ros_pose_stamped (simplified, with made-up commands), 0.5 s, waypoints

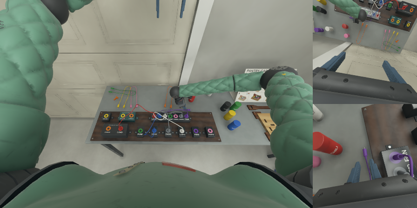R 653 -244 60, 0 -50 -87, -100 1 0, 27. L 841 -70 634, 0 0 -100, 0 100 0, 110. Base. Head 0 54. Camera 141 -2 818, 58 0 -82, 0 -100 0
right_pose: {position: {x: 0.6534, y: -0.2435, z: 0.0598}, orientation: {x: 0.680, y: -0.686, z: 0.184, w: 0.183}}
right_gripper: {position: 0.0270}
left_pose: {position: {x: 0.8406, y: -0.0698, z: 0.6343}, orientation: {x: 0.000, y: -1.000, z: -0.001, w: 0.001}}
left_gripper: {position: 0.1100}
base: {forward: 0.0000, left: 0.0000, turn_left: 0.000}
head: {pan: 0.002, tilt: 0.944}

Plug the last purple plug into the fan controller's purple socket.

right_pose: {position: {x: 0.6549, y: -0.2819, z: 0.0300}, orientation: {x: 0.671, y: -0.695, z: 0.180, w: 0.186}}
left_pose: {position: {x: 0.8407, y: -0.0705, z: 0.6342}, orientation: {x: 0.000, y: -1.000, z: -0.001, w: 0.001}}
head: {pan: 0.001, tilt: 0.942}
